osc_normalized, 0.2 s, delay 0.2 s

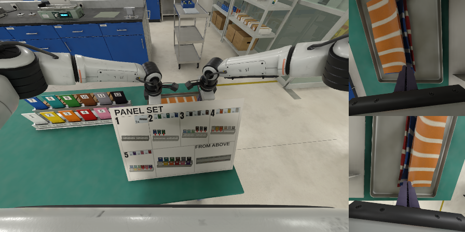R 601 -131 46, 22 3 -97, 97 11 22, 2. L 575 86 46, 23 2 -97, -97 -11 -23, 2. Base. Head 0 52. Camera 145 0 538, 62 0 -79, 0 -100 0

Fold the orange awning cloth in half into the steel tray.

[-0.013, -0.001, -0.006, -0.006, 0.033, 0.001, 0.99, -0.007, -0.005, -0.005, 0.003, 0.036, -0.003, 0.99, 0.000, 0.000, 0.000, 0.000, 0.000]
